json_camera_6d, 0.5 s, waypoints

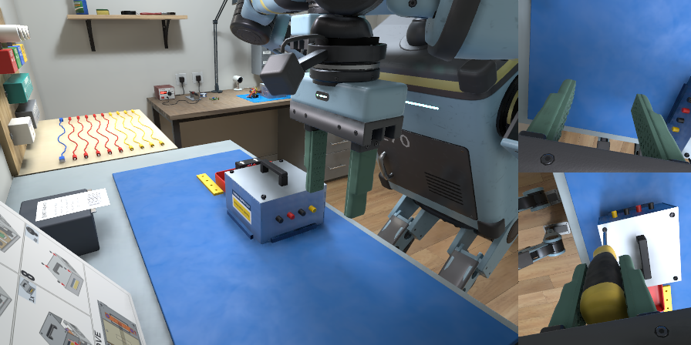R 109 -129 553, 2 93 38, -87 20 -45, 29. L 81 21 361, 1 92 40, -48 -35 81, 55. Base. Camera 365, -1 -92 -40
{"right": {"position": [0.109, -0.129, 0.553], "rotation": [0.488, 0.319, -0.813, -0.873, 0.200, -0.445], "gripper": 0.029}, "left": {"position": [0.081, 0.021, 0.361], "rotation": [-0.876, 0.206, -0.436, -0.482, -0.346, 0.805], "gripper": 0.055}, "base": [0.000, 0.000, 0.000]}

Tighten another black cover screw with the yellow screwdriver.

{"right": {"position": [0.110, -0.130, 0.552], "rotation": [0.991, -0.083, 0.100, 0.125, 0.397, -0.909], "gripper": 0.000}, "left": {"position": [0.082, 0.021, 0.361], "rotation": [-0.876, 0.206, -0.436, -0.482, -0.346, 0.805], "gripper": 0.055}, "base": [0.000, 0.000, 0.000]}
